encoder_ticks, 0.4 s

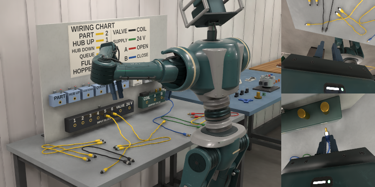R joints 90 51 -118 75 -90 49 -154, 572 -375 75, 27 0 -96, 2 -100 1, 13. L joints 108 75 -97 125 -68 106 -128, 296 309 278, -26 0 -97, 0 -100 0, 27. Torso joints 491. Base. Camera -877 1416 723, 66 -70 -26, -73 -68 -1
3071,2626,711,2900,1023,2610,290,13,3275,2906,946,3470,1269,3250,591,27,491,0,0,2048

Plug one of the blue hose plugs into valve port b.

3064,2611,723,2862,1045,2617,254,0,3275,2906,946,3471,1269,3250,591,27,491,0,0,2048
